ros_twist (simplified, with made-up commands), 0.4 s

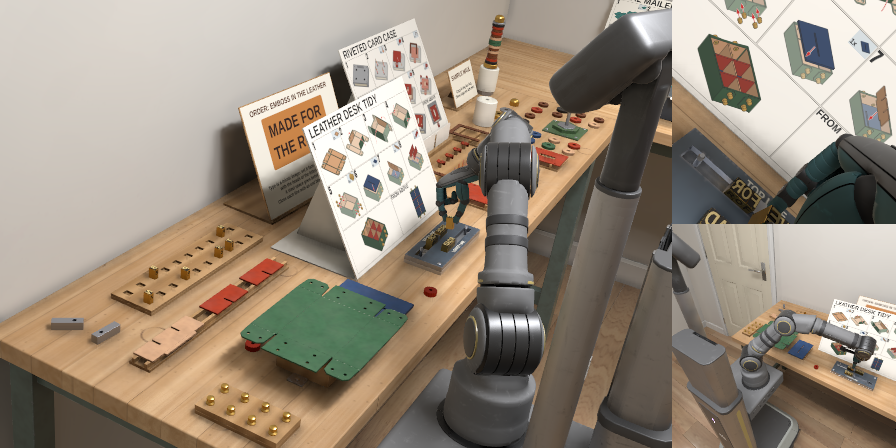R 311 -419 79, -14 7 -99, 99 -4 -15, 3, tips 13 27 104, 13 49 105, 6 38 53. Base. Camera -196 1185 887, 38 -80 -46, -87 -48 12

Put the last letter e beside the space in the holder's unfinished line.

twist: {linear: {x: -0.010, y: -0.034, z: -0.032}, angular: {x: 0.00, y: 0.04, z: 0.00}}
gripper: {position: 0.000}
thumb: {thumb_x: 0.000, thumb_y: 0.000, thumb_z: 0.000}
index: {index_x: 0.000, index_y: 0.000, index_z: 0.000}
middle: {middle_x: 0.000, middle_y: 0.000, middle_z: 0.000}
cmd_vel: {linear: {x: 0.000, y: 0.000}, angular: {z: 0.000}}
